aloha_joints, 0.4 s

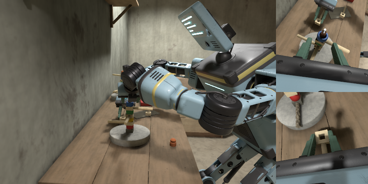R joints -49 125 64 94 141 -35 115, 591 -202 827, 24 73 -64, 95 -31 0, 32. L joints 121 29 -74 82 -61 67 -43, 581 8 980, -5 -76 -64, -100 6 0, 53. Torso joints 310. Base. Camera 706 884 1225, -17 -96 -23, -98 18 0
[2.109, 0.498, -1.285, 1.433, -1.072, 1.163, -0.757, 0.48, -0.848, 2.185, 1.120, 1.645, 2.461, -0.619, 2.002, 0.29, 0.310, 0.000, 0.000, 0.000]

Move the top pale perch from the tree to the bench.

[2.101, 0.477, -1.293, 1.431, -1.085, 1.145, -0.748, 0.48, -0.865, 2.189, 1.121, 1.638, 2.464, -0.612, 1.989, 0.20, 0.310, 0.000, 0.000, 0.000]
